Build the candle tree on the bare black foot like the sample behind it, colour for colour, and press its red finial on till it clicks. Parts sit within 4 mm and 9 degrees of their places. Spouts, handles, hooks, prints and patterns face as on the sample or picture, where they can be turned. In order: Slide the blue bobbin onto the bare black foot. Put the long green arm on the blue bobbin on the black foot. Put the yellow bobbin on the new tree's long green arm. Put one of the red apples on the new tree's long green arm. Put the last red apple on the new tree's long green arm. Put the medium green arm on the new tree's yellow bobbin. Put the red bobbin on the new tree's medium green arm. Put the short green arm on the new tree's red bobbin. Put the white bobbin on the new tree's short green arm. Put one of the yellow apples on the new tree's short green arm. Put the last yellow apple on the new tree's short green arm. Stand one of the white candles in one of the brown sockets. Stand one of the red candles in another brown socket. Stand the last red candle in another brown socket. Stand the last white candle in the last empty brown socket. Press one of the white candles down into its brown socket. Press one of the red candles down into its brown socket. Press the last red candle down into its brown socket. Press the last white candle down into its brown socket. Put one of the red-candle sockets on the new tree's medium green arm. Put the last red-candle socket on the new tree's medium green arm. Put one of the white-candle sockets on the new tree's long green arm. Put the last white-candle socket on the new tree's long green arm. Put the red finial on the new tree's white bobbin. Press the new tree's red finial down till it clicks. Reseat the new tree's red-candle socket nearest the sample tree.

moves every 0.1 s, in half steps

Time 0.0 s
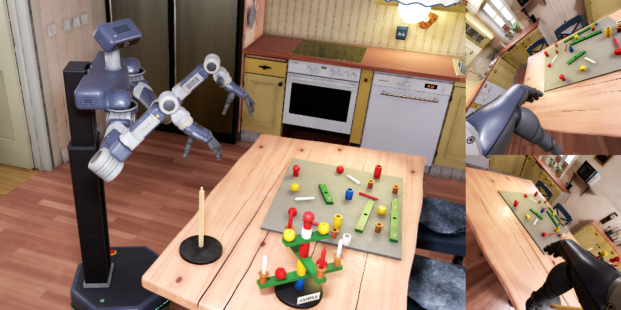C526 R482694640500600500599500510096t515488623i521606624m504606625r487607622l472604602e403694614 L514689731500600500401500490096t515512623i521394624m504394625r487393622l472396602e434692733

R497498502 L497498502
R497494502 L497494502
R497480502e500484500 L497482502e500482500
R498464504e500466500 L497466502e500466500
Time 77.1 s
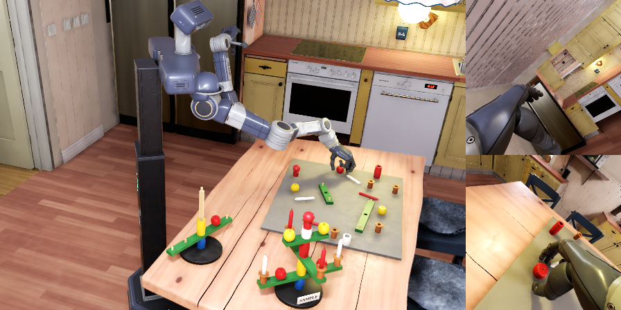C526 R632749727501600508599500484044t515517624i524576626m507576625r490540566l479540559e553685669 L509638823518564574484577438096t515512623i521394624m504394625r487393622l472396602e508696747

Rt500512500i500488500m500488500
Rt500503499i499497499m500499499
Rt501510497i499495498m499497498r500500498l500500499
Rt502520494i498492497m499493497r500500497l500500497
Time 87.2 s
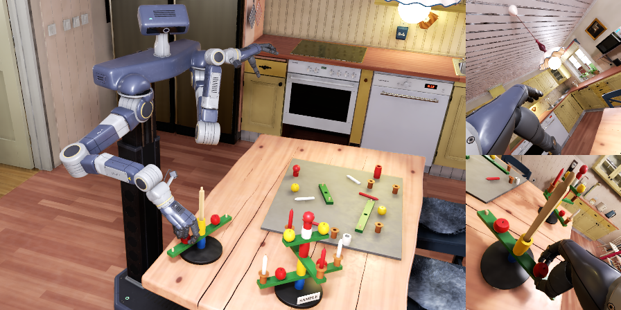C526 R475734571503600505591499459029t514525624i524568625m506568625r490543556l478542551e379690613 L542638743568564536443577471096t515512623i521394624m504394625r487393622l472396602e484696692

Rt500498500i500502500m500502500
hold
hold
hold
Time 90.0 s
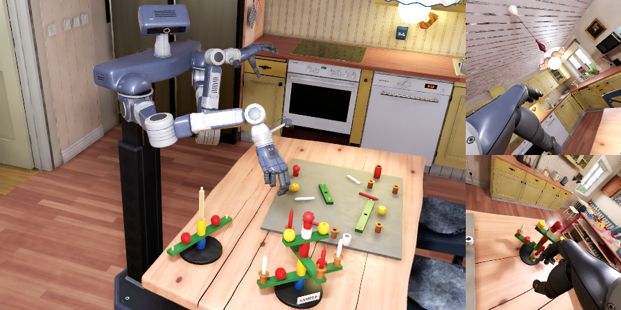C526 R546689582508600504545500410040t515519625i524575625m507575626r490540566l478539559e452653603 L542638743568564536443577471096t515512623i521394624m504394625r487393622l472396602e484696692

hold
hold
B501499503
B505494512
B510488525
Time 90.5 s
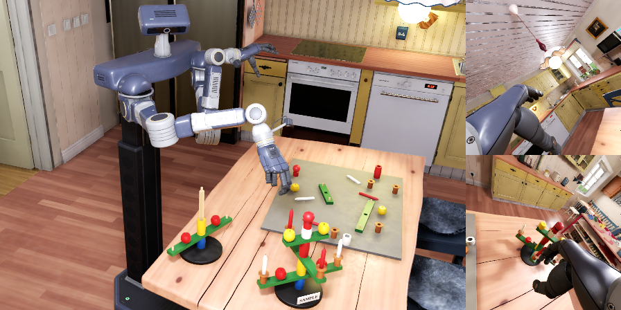C526 R548689584508600503546500411040t515519625i524575625m507575626r490540566l478539559e454654602 L542638744567564536443577470096t515512623i521394624m504394625r487393622l472396602e485696692

B515482537
B520477548
B524473557
B527470565
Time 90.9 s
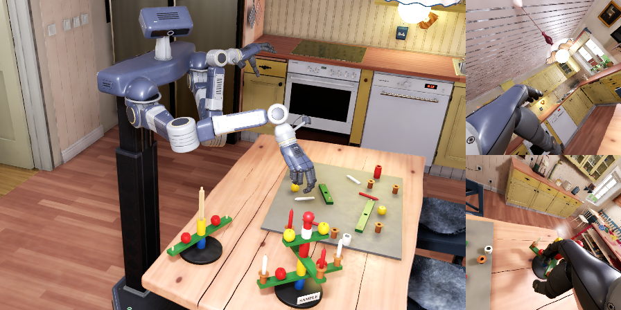C526 R570690588507600505558500419040t515519625i524575625m507575626r490540566l478539559e474654594 L540638747561564546448577462096t515512623i521394624m504394625r487393622l472396602e492696688

B529468570
B530467574
B531467574
B530468572
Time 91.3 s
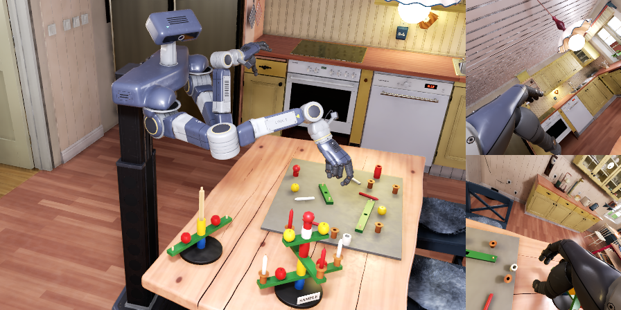C526 R601690604506600506575500434040t515519625i524575625m507575626r490540566l478539559e506654588 L537638751550564558458577451096t515512623i521394624m504394625r487393622l472396602e503696683

B528470568
B526472562
B522475553
B518480543
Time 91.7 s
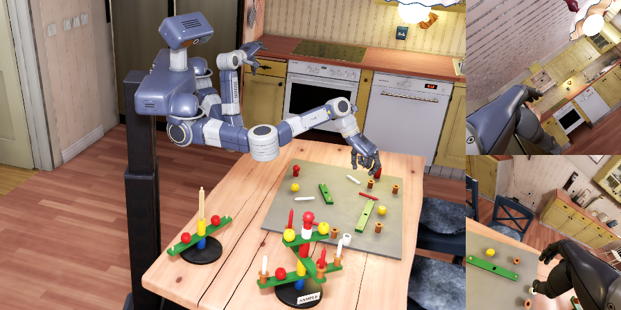C526 R625690622504600507586500449040t515519625i524575625m507575626r490540566l478539559e535653588 L534638754537564567468577444096t515512623i521394624m504394625r487393622l472396602e513696681

B513485532
B507491520
hold
hold
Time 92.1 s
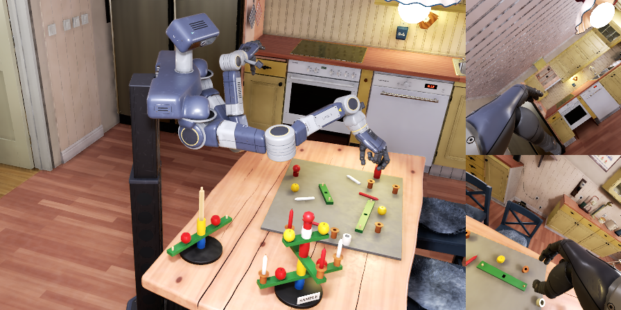C526 R632690630504600507589500455040t515519625i524575625m507575626r490540566l478539559e544653590 L533638755533564569472577442096t515512623i521394624m504394625r487393622l472396602e517696680

hold
hold
hold
hold
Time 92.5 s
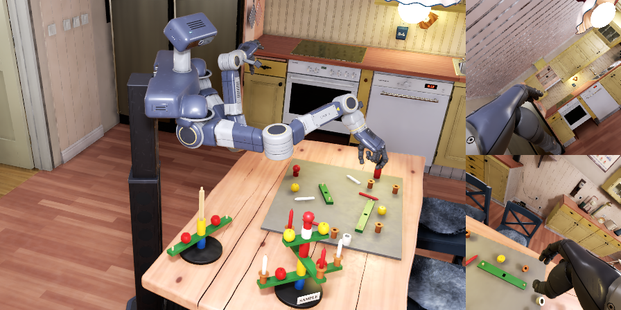C526 R632689630504600507589500455040t515519625i524575625m507575626r490540566l478539559e544654590 L532638756533564569472577442096t515512623i521394624m504394625r487393622l472396602e516696681

hold
hold
hold
hold
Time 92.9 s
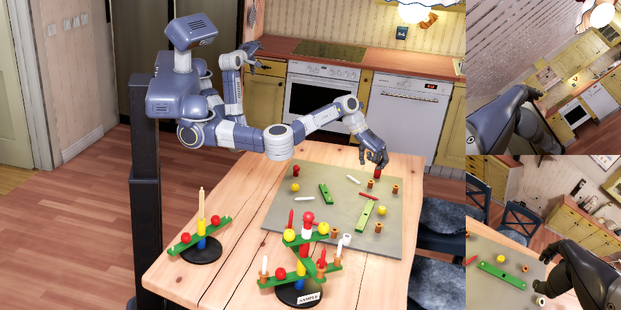C526 R632690629504600507589500455040t515519625i524575625m507575626r490540566l478539559e544654590 L532638756533564569472577442096t515512623i521394624m504394625r487393622l472396602e516696680

R500520504
R504542507
R505558509
R503566510500498500500
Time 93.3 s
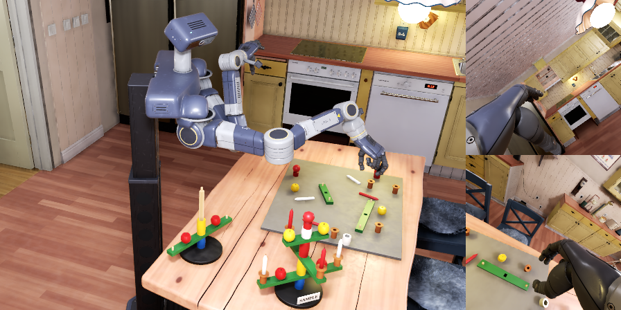C526 R633698630504600507589500455040t515519625i524575625m507575626r490540566l478539559e545658590 L532638756533564569472577442096t515512623i521394624m504394625r487393622l472396602e516696681

R503570510e503532505
R503568510
R505568509
R505570509500498500500
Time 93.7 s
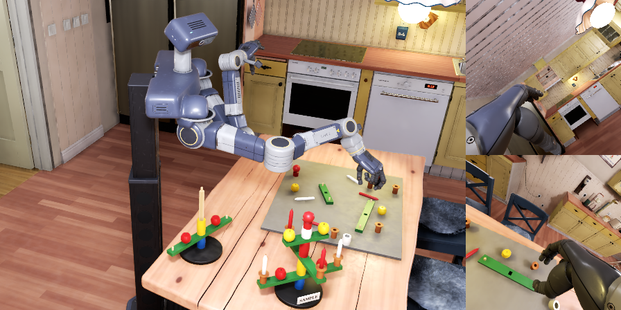C526 R635714632504600508590500456040t515519625i524575625m507575626r490540566l478539559e545666592 L532638756533564569472577442096t515512623i521394624m504394625r487393622l472396602e516696680

R505570509
R505568509e502530515
R503568510e504528518
R505568509e500532519
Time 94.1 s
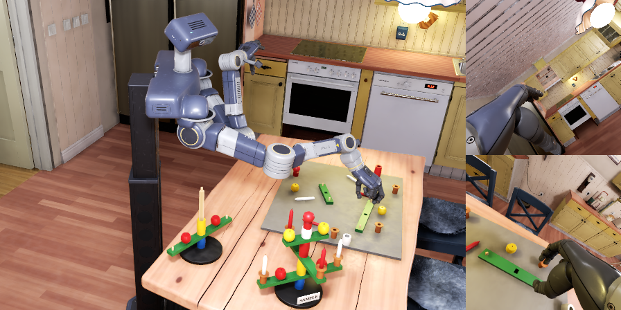C526 R636729634503600508590500457040t515519625i524575625m507575626r490540566l478539559e546673594 L532638756533564569472577442096t515512623i521394624m504394625r487393622l472396602e516696680

R503568510499498498500e502536522
R503566510e504532526
R502558508
R500548504
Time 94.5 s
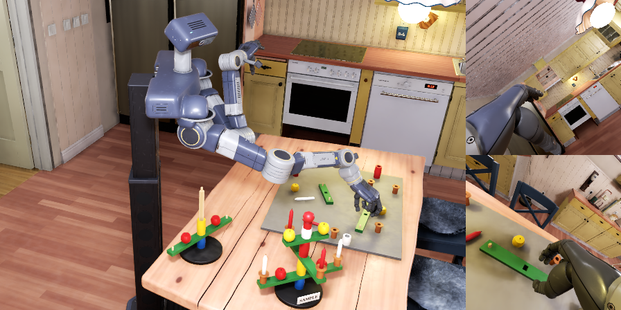C526 R638743635504600507591500458040t515519625i524575625m507575626r490540566l478539559e546680599 L532638756533564569472577442096t515512623i521394624m504394625r487393622l472396602e516696680

R499538503
R499530503
R498514501
hold
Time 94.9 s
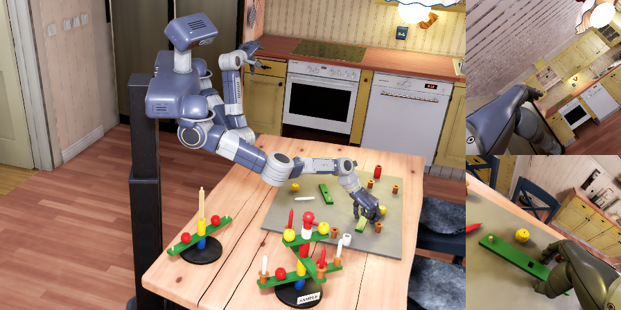C526 R638751635504600507591500458040t515519625i524575625m507575626r490540566l478539559e546684601 L532638756533564569472577442096t515512623i521394624m504394625r487393622l472396602e516696680

hold
R497498502t500509500i500492500m500491500
Rt500512500i500488500m500487500
Rt500506500i500489500m500492500
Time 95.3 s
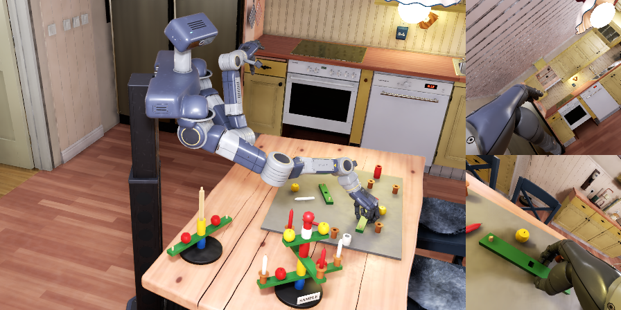C526 R638751635504600507591499458025t515526625i524566626m507566626r490540566l478539559e546684601 L532638756533564569472577442096t515512623i521394624m504394625r487393622l472396602e516696680

Rt500503500i500495500m499499500
Rt501511497i499497499m499496498r500500499
Rt502522493i499494497m499491496r500500497l501500498
Rt503528490i498489496m500487495
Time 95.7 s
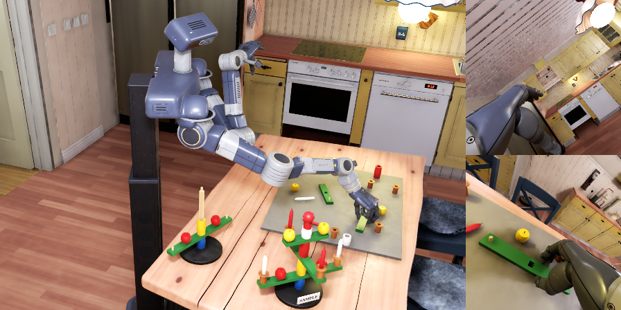C526 R638751636504600507591500458023t515528624i524566625m506566626r490540564l479539558e546684601 L532638756533564569472577442096t515512623i521394624m504394625r487393622l472396602e516696680

Ri498488496r500500497l501500497
Ri498487496m499486494r500500497
Rr500500497l500500498
Rr500500497l500500498
hold
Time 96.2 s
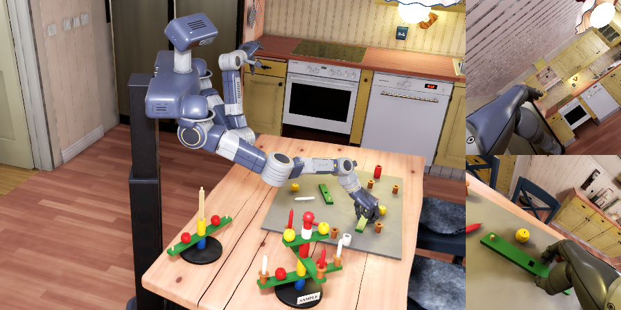C526 R638751636504600507591500458022t515529624i523566625m506566625r490540560l479540555e546684601 L532638756533564569472577442096t515512623i521394624m504394625r487393622l472396602e516696680

Rr500501497l500501498
R497488502
R497466502t502525491l500501498
R491444512500504500500r499501498l500501498
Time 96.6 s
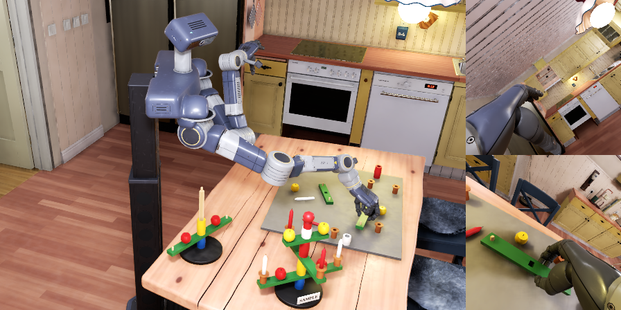C526 R638747636504600507590500457022t515529624i523566625m506566625r490541557l479541552e546682600 L532638756533564569472577442096t515512623i521394624m504394625r487393622l472396602e516696680

R484430531500510500500e510462505
R476420545500514500500e518456517
R473416552500516500500r500502499e517458525
R473416552501518502500e517458532
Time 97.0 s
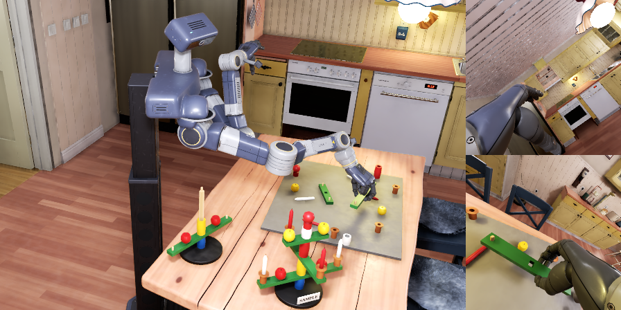C526 R633729646505600507585500447022t515529624i523566625m505566625r490543556l478541551e549674602 L532638756533564569472577442096t515512623i521394624m504394625r487393622l472396602e516696680

R475414551501518502500
R475414551500516500500
R475416551500516500500
R475416551500516500500
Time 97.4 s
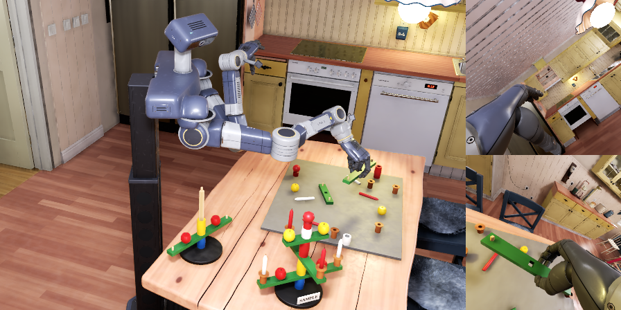C526 R628711656506600507577500437022t515529624i523566625m505566625r490543556l478541551e551665610 L532638756533564569472577442096t515512623i521394624m504394625r487393622l472396602e517696680

R475416551500516500500e507454554
R474416549501516502500e506450560
R474416549501518502500e501454563
R474418549500516500500t501525491m500487495e498456569
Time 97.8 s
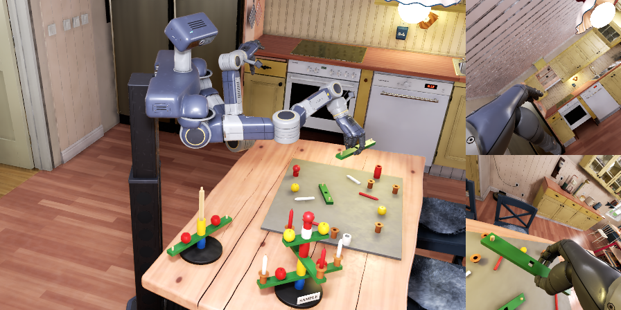C526 R623692668506600507568501427022t515529624i523566625m506566625r490543556l478541551e552654622 L532638756533564569472577442096t515512623i521394624m504394625r487393622l472396602e516696681

R474422546500514500500
R479436539500512500500
R486452527500510500500
R490472515
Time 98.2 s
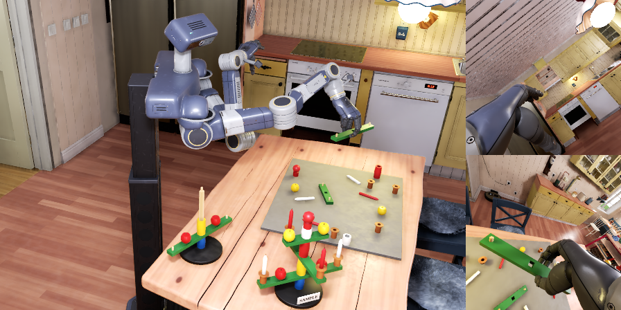C526 R620680675506600506562501422022t514529624i523566625m506566625r490543556l478541551e550647634 L532638756533564569472577442096t515512623i521394624m504394625r487393622l472396602e517696680

R493488504500502500500
hold
hold
hold
hold
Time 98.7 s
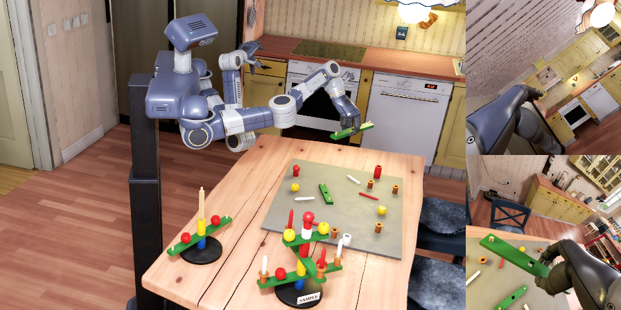C526 R620679675506600506562501421022t514529624i523566625m506566625r490543556l478541551e550646635 L532638756533564569472577442096t515512623i521394624m504394625r487393622l472396602e517696680

hold
R497500499
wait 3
B500500498
B498502493
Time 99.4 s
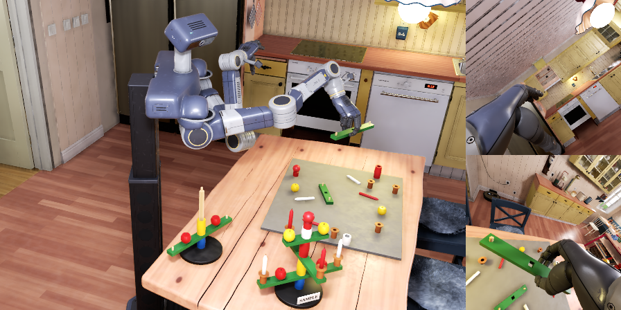C526 R620679675506600506561501421022t514529624i523566625m506566625r490543556l478541551e550646635 L533638756533564569471577442096t515512623i521394624m504394625r487393622l472396602e517696680

B496504486
R495498499 B495506478
B494508471
B492511464
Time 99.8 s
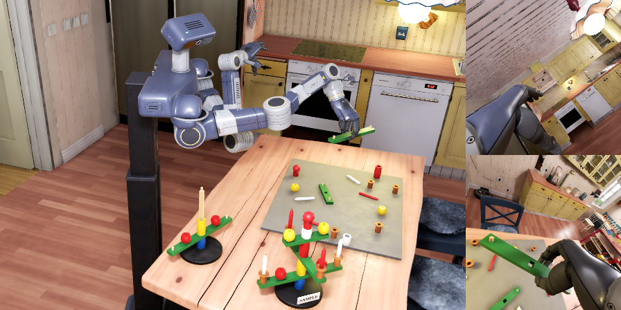C526 R616679665507600506555501417022t514529624i523566625m506566625r490543556l478541551e545646631 L536638752538564566467577445096t515512623i521394624m504394625r487393622l472396602e515696679

B490512457
B488514451
B487516446
B487517440
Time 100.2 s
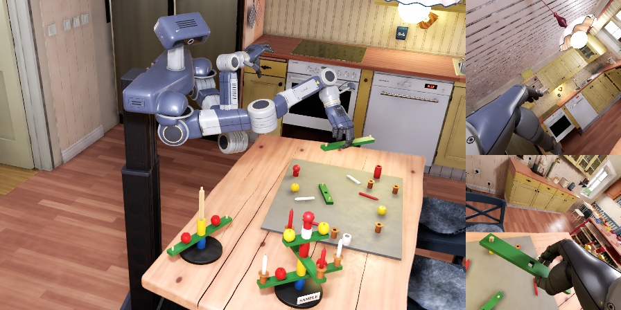C526 R607679646507600505541501409022t514529624i523566625m506566625r490543556l478541551e532647624 L541638745548564559459577451096t515512623i521394624m504394625r487393622l472396602e509696675

B486518435
B485520431
B484522427
B483522424
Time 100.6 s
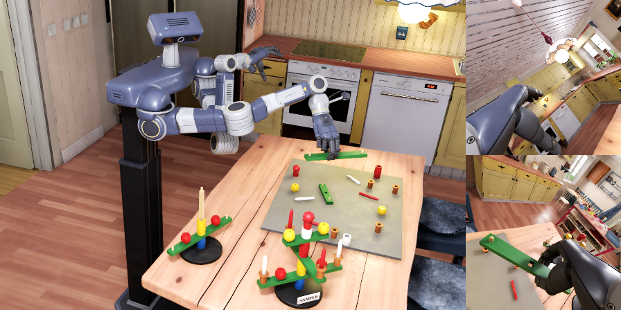C526 R590680621508600503520501402022t514529624i523566625m506566625r490543556l478541551e513647617 L548638733560564547449577461096t515512623i521394624m504394625r487393622l472396602e501696672

B482522421
B482523420
Rt500525491i499486496 B483524419
B483524418
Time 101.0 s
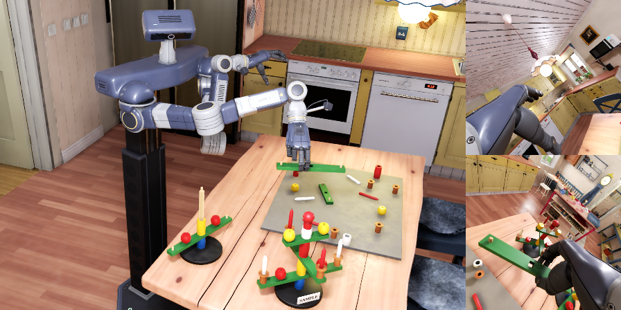C526 R564679600509600501496501400022t513529624i524565625m506566625r490543556l478541551e489647614 L550638718570564531441577475096t515512623i521394624m504394625r487393622l472396602e491696671

B482524418
B482523420
Rt504525491i498488496 B483523422
B483522424
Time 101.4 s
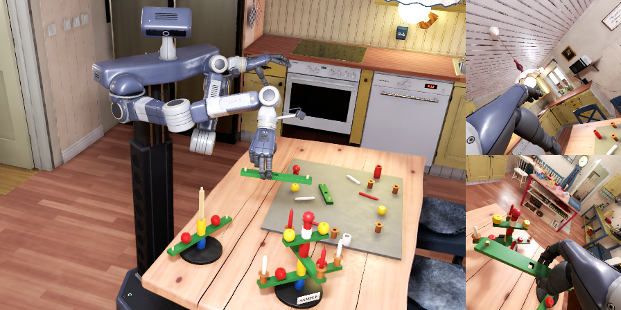C526 R535679585509600499471501404022t512528624i524565625m506566625r490543556l478541551e465647618 L550638703575564513436577490096t515512623i521394624m504394625r487393622l472396602e481696672

B484521427
B485520431
B486519435
B486517439
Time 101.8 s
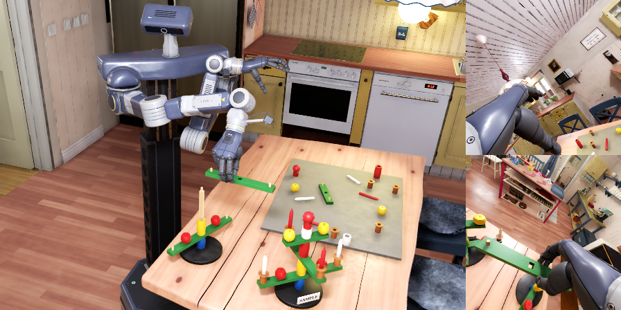C526 R507679578508600497452501412022t512528624i524565625m506566625r490543556l478541551e445647625 L547638690576564497436577503096t515512623i521394624m504394625r487393622l472396602e473696675

B487516445
Rt505526491 B489514451
B491512457
B492510464
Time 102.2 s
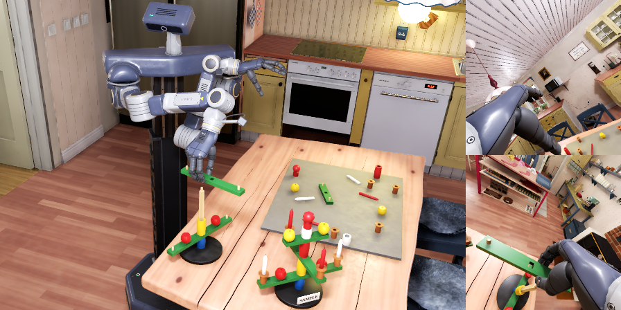C526 R489679578508600496440501420022t513528624i524565625m506566625r490543556l478541551e432647633 L544638683575564487437577512096t515512623i521394624m504394625r487393622l472396602e467696678

B493508471
B495506478
B496504485
B498502492
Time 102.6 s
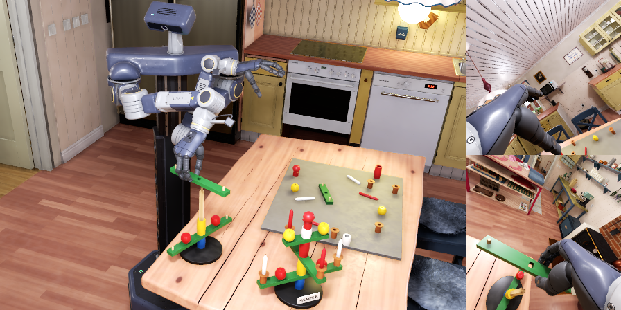C526 R479679578507600495435501424022t513528624i524565625m506566625r490543556l478541551e426647638 L542638679574564481438577517096t515512623i521394624m504394625r487393622l472396602e465696680

hold
hold
R500502504
R503510520500502500500
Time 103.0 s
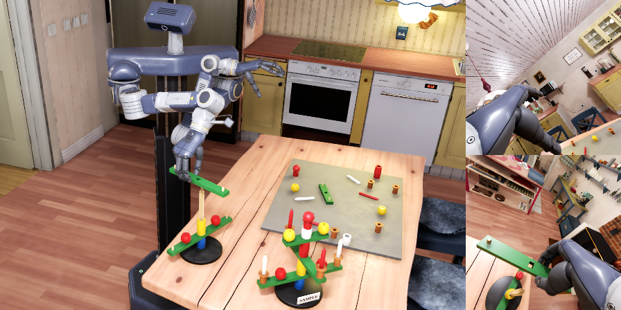C526 R479680578507600495434501425022t513528624i524565625m506566625r490543556l478541551e426647638 L542638679574564481438577517096t515512623i521394624m504394625r487393622l472396602e464696680

R505522535499504498500
R504528542497506499500
R504530542497506499500
R506528536499504498500
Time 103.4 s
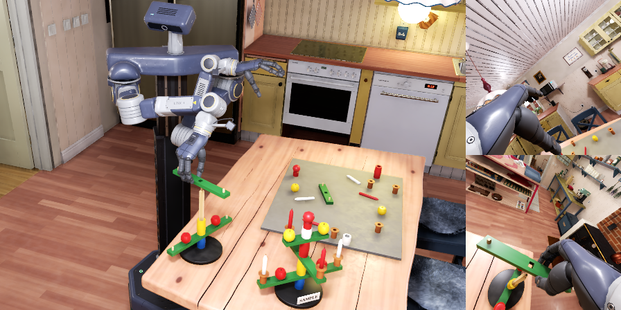C526 R481686586508599493432500427022t513528624i524565625m506566625r490543556l478541551e423651636 L542638679574564481438577517096t515512623i521394624m504394625r487393622l472396602e464696680

R505524527
R503518517t505526491i498487496
R501512509
R499510503500502500500
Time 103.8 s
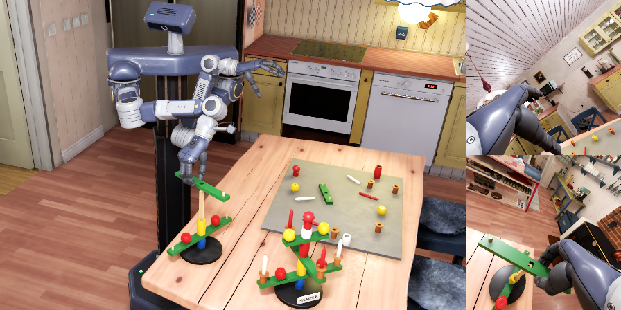C526 R481691589508599493431501428022t514528624i523565625m506566625r490543556l478541551e423654636 L542638679574564481438577517096t515512623i521394624m504394625r487393622l472396602e464696680

R499510503
R499514503
R499518503
R499518503
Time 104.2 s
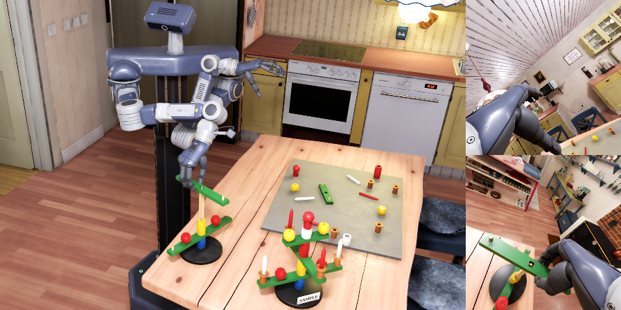C526 R481694589508599493431501428022t515528624i523565625m506565625r490543556l478541551e423656635 L542638679574564481438577517096t515512623i521394624m504394625r487393622l472396602e464696680

R499522503e497504499
R498538501
R498556501
R498572501
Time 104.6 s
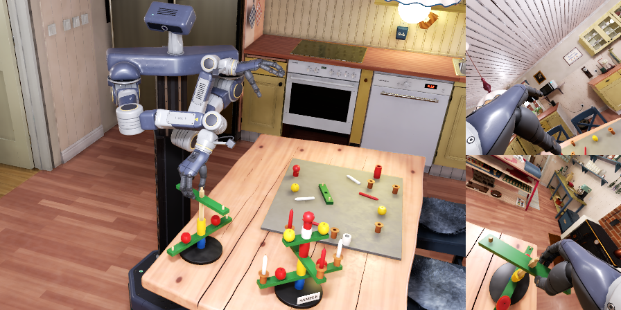C526 R482705589508599493431501428022t515528624i523565625m506565625r490543556l478541551e422659635 L542638679574564481438577517096t515512623i521394624m504394625r487393622l472396602e464696680

R499580503
R499572503
R498558504
R499540503e501514502
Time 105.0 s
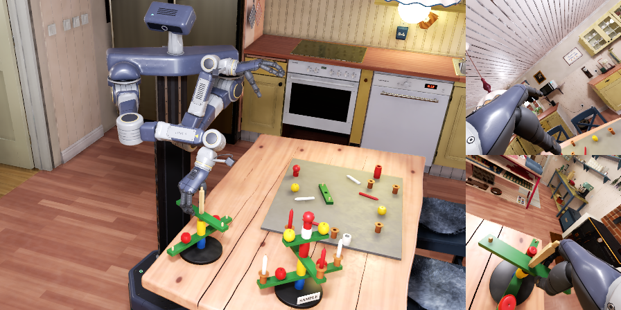C526 R481720589508599493431501428022t515528624i523565625m506565625r490543556l478541551e421669635 L542638679574564481438577517096t515512623i521394624m504394625r487393622l472396602e464696680

R499526503
R499512503
hold
hold
hold
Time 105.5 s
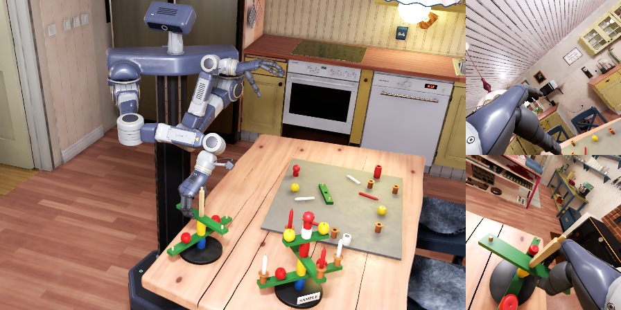C526 R482722589508599493431500428022t515528624i523565625m506565625r490543556l478541551e421669635 L542638679574564481438577517096t515512623i521394624m504394625r487393622l472396602e464696680

Rt501513497i499493498m500493498
Rt501500500i500500501m500499500
Rt500499500i500502500m500501500
R499502503t500498500i500503500m500503500
Rt500498500i500503500m500504500
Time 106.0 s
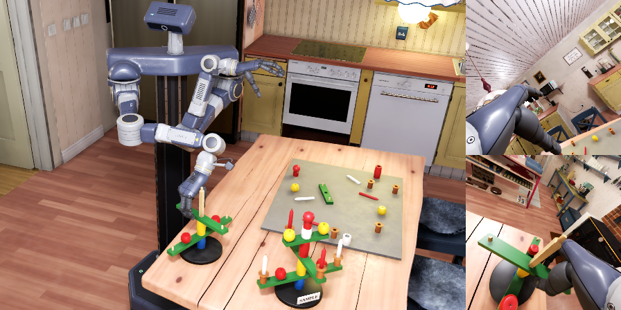C526 R481722589508599493431501428027t515525625i523567625m506567626r490543556l478541551e421670635 L542638679574564481438577517096t515512623i521394624m504394625r487393622l472396602e464696680

Ri500503500
Rt500498500i500501500m500501500r500499501l500499501
Rt500499500r500499502l500499504
Rr500498506l500499503
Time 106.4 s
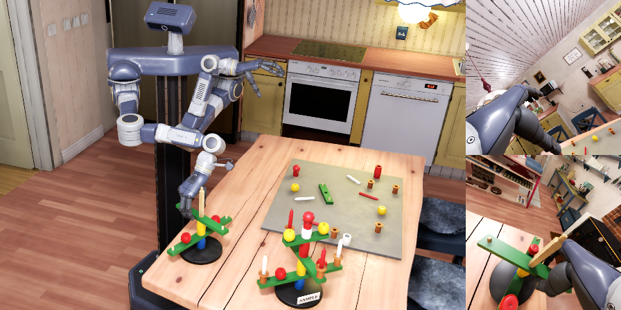C526 R481722589508599493431501428031t514524625i523569626m506570626r490542557l478540553e421670635 L542638679574564481438577517096t515512623i521394624m504394625r487393622l472396602e464696680

Rr500499504l501499506
Rr500499507
Rr500499505l501499504
Rt501501500r500499503
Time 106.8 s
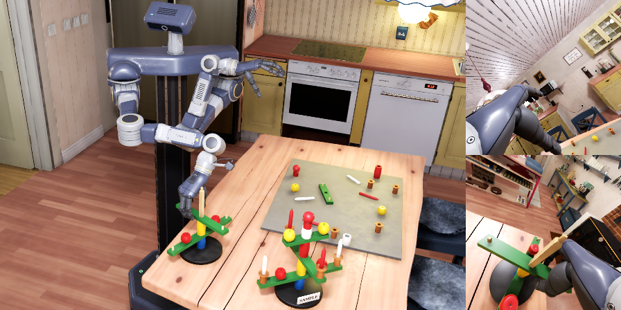C526 R481722589508599493431501428031t515524625i523569626m506570626r490540565l479539559e421670635 L542638679574564481438577517096t515512623i521394624m504394625r487393622l472396602e464696680

Rr500500502
Rr500500501 Li501500500r500508501l500501501
Li502500500m501500500r500538496l502520507
Li502500500m502500500r502563471l505552498
Lr502553450l507562471
